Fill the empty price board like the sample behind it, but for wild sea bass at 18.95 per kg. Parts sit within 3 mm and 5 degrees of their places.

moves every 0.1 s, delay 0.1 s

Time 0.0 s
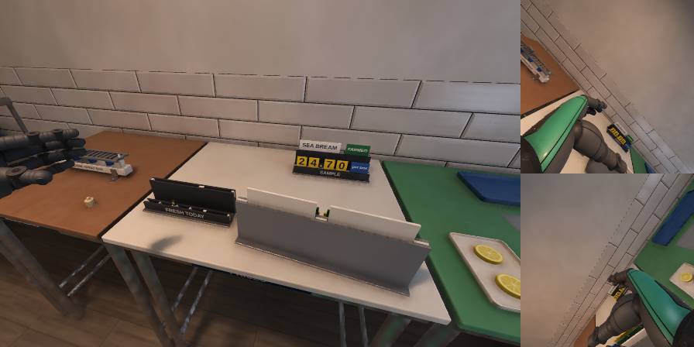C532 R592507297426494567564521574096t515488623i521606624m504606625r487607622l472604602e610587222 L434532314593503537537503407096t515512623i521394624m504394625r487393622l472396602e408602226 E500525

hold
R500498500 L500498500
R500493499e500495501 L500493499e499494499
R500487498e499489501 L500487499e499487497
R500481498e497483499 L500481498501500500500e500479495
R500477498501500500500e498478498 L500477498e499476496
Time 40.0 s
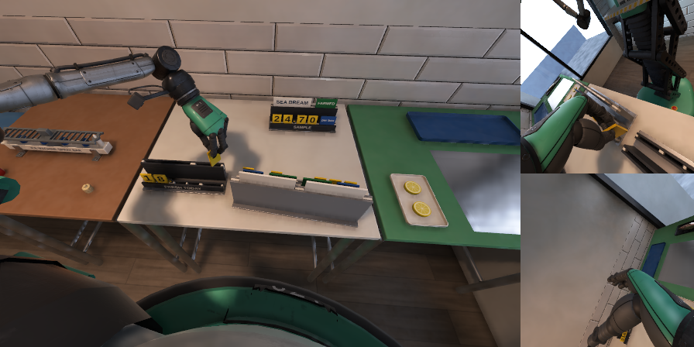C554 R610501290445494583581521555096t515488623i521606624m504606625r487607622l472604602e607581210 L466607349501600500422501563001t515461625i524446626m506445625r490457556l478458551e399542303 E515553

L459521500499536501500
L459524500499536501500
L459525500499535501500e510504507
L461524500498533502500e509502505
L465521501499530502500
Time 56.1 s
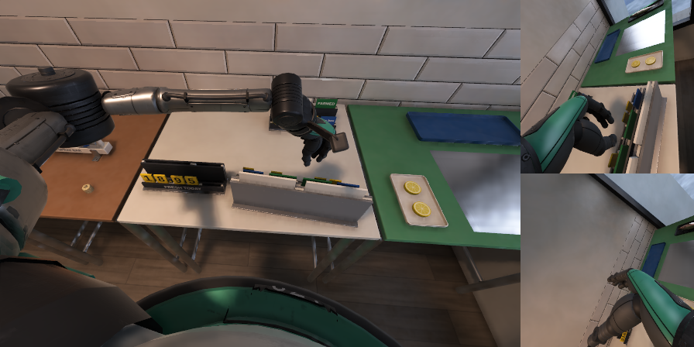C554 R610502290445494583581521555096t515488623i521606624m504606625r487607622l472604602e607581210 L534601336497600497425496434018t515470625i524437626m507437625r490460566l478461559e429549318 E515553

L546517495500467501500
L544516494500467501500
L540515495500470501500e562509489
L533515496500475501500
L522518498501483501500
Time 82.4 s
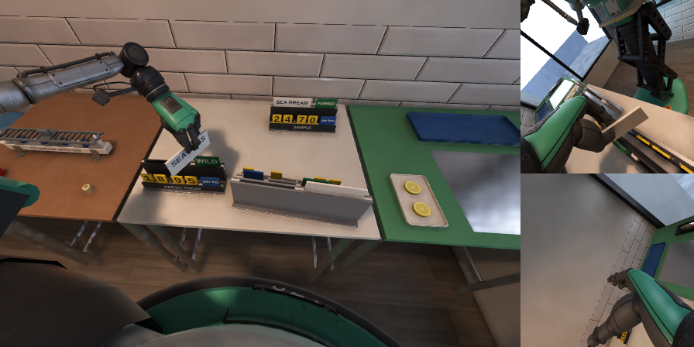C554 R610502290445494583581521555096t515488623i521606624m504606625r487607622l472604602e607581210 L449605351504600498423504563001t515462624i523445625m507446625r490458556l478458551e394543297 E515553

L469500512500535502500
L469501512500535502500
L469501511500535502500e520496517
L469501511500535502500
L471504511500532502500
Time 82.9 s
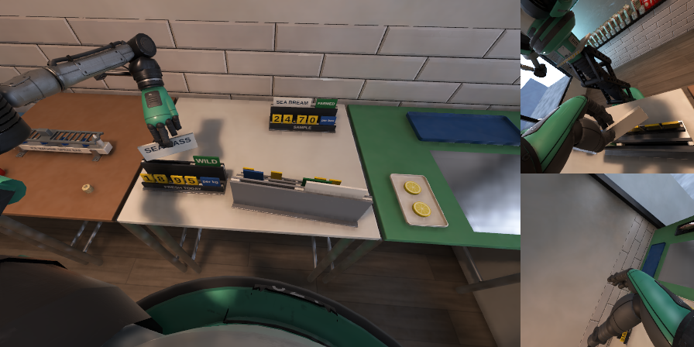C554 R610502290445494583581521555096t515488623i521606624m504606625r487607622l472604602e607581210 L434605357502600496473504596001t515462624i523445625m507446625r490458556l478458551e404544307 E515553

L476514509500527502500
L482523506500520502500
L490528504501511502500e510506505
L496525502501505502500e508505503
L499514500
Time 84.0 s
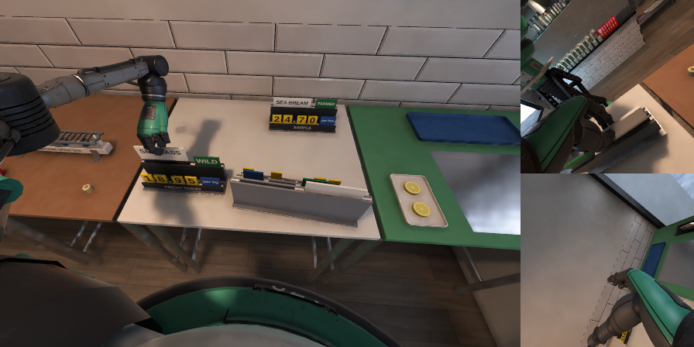C554 R610502290445494583581521555096t515488623i521606624m504606625r487607622l472604602e607581210 L424617361499600496508504600001t515462624i523445625m507446625r490458556l478458551e412546311 E515553

L501507499498501500500
L501510499
L500511500
L500512500
L500512500
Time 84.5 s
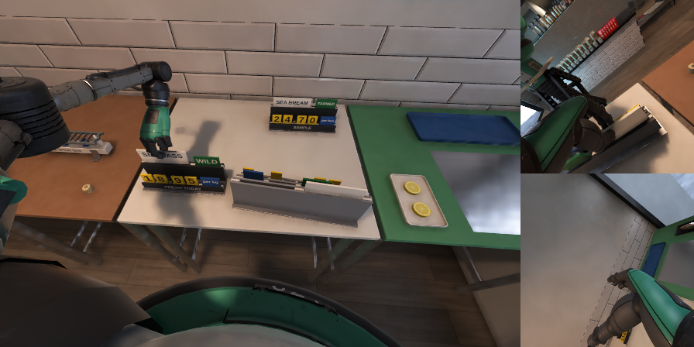C554 R610502290445494583581521555096t515488623i521606624m504606625r487607622l472604602e607581210 L424621360499600494509506599001t515462624i523445625m507446625r490458556l478458551e414548312 E515553

L500511500
L498510500
hold
hold
hold
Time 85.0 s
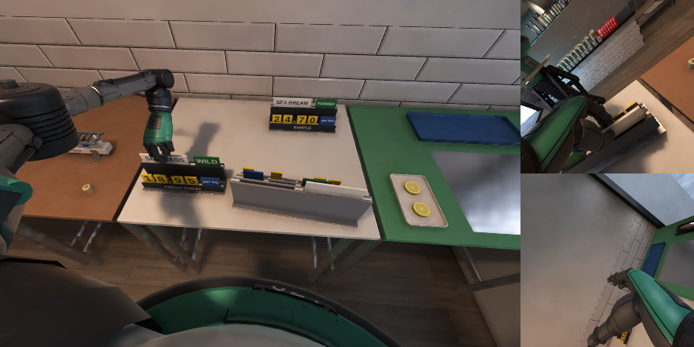C554 R610502290445494583581521555096t515488623i521606624m504606625r487607622l472604602e607581210 L425625360499600494509506599001t515462624i523445625m507446624r490458556l478458551e416550313 E515553

hold
Lt501497499i500502499m500502499
L500499499t499500500i500501500m500501500
L500498499t500501500i500499500m500499500
L500494499t500501500i500498500m500498500
L500486499t500502500i500497500m500497500
L500477498t500503500i500497500m500497500
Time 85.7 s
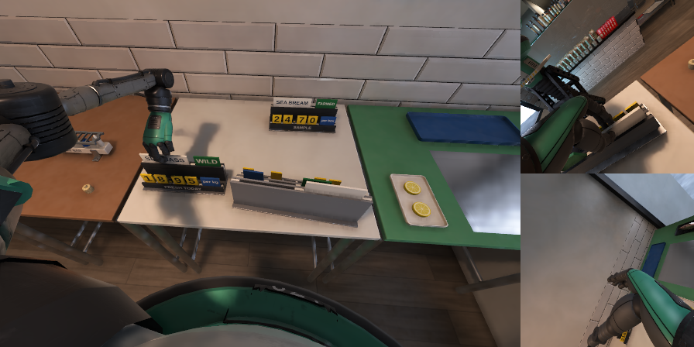C554 R610502290445494583581521555096t515488623i521606624m504606625r487607622l472604602e607581210 L425624360499600495509505599004t515464624i523444625m507444625r490458556l478458551e415550312 E515553

L501470489502500499500t500509500i500491500m500491500r500500503l500501501
L501467478506500499500t500514500i500486500m500486500r500501504l501503503
L501473463509500499500t500517500i500482500m500482500r500503505l501502505
L501481453511500499500t500517500i500483500m500483500r500501506e449480457
L502486450511500499500l500500502
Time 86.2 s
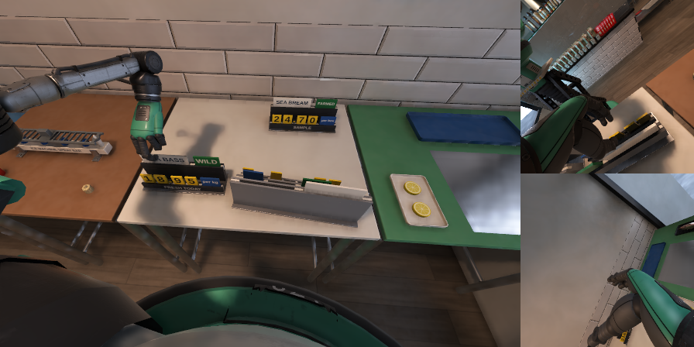C554 R610502290445494583581521555096t515488623i521606624m504606625r487607622l472604602e607581209 L425611352500600502509498600033t515477624i523429625m507429625r490459560l479461554e399543303 E515553

L503488454510500498500r500499503l500500502
L503491465508500498500r500500502
L502495476505500499500l500500502
L501498488l500500502
hold
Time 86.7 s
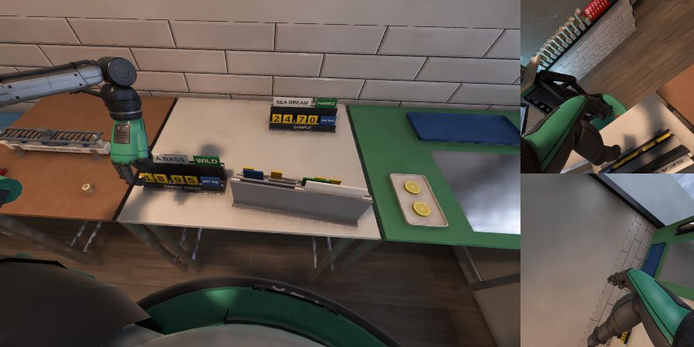C554 R610501290445494583581521555096t515488623i521606624m504606625r487607622l472604602e607581210 L426605333501598519509481598056t514489624i523418625m507418625r490460565l478461558e383536285 E515553

hold
hold
hold
hold
hold
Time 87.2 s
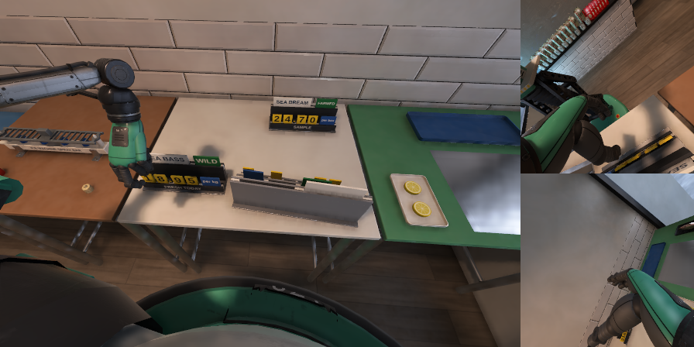C554 R610501290445494583581521555096t515488623i521606624m504606625r487607622l472604602e607581210 L426605332501598519509481598056t514489624i523418625m507418625r490460566l478461559e383536284 E515553

hold
hold
hold
hold
hold
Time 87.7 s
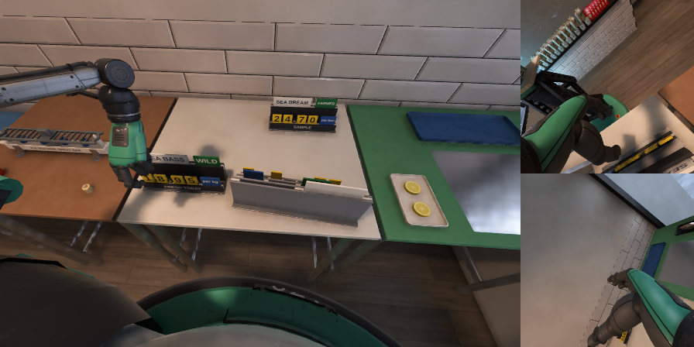C554 R610501290445494583581521555096t515488623i521606624m504606625r487607622l472604602e607581210 L426605332501598519509481598056t514489624i523418625m507418625r490460566l478461559e383536284 E515553

hold
L500499500
hold
hold
hold
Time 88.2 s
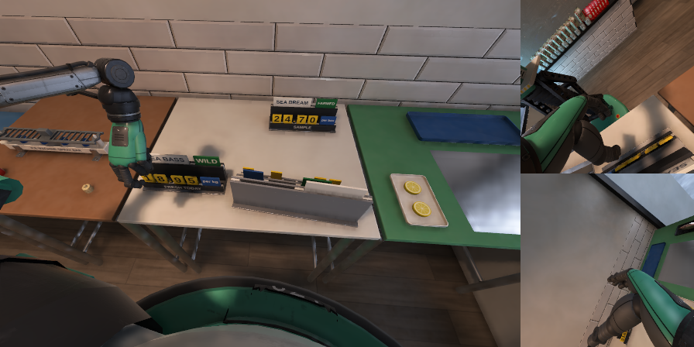C554 R610501290445494583581521555096t515488623i521606624m504606625r487607622l472604602e607581210 L426605332502598519509481598056t514489624i523418625m507418625r490460566l478461559e383536284 E515553

hold
hold
hold
hold
hold
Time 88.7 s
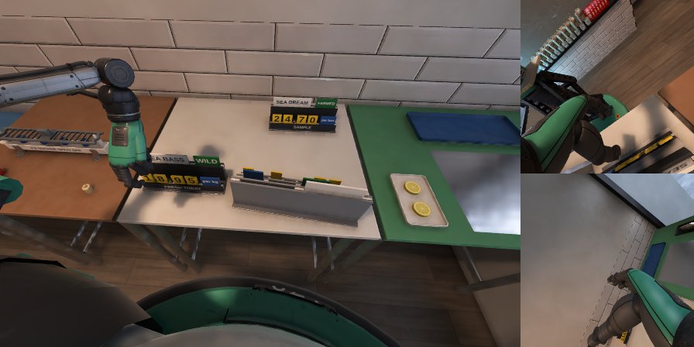C554 R610501290445494583581521555096t515488623i521606624m504606625r487607622l472604602e607581210 L426605332502598519509481598056t514489624i523418625m507418625r490460566l478461559e383536284 E515553

hold
hold
hold
hold
hold
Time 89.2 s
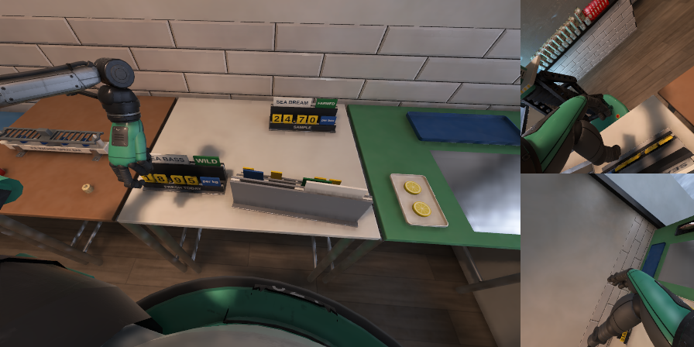C554 R610501290445494583581521555096t515488623i521606624m504606625r487607622l472604602e607581210 L426605332501598519509481598056t514489624i523418625m507418625r490460566l478461559e383536284 E515553

done
